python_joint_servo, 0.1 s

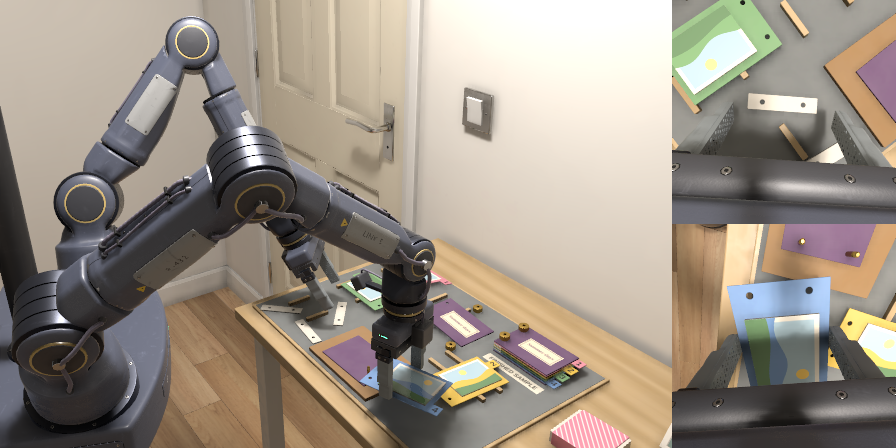R joints -4 51 4 82 -29 53 74, 550 -153 79, 0 0 -100, 75 66 0, 84. L joints 0 38 1 119 63 -11 92, 492 157 65, 45 -15 -88, -32 -95 0, 94. Torso joints 533. Base. Camera 270 -1051 805, 17 88 -44, 98 -20 -2
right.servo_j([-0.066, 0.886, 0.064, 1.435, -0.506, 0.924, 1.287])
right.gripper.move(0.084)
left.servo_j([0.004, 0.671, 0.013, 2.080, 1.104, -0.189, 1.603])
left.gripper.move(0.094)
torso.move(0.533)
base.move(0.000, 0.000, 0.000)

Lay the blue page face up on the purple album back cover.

right.servo_j([-0.045, 0.890, 0.141, 1.456, -0.578, 0.937, 1.027])
right.gripper.move(0.075)
left.servo_j([0.012, 0.675, 0.021, 2.080, 1.094, -0.195, 1.609])
torso.move(0.534)
